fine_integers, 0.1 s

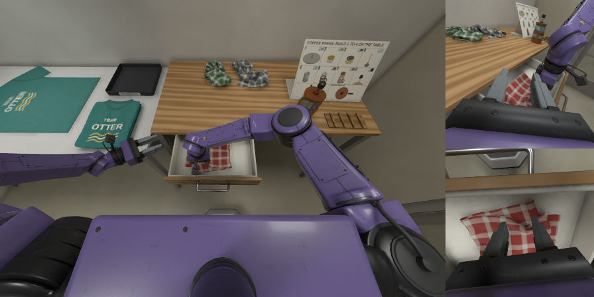R 397 105 829, 0 0 -100, -13 99 0, 44. L 423 273 992, 53 -83 -18, -85 -53 0, 42. Base. Head 0 62. Camera 114 0 1523, 47 0 -88, 0 -100 0
39684,10489,82877,-2020,31318,-70,4372,42289,27257,99250,17762,-9808,14859,4215,0,0,0,12,10828

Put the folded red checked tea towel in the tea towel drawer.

39393,10907,79563,-3384,31199,-71,4372,42068,27475,99648,17313,-9225,15515,4215,-21,-1,3,12,10825
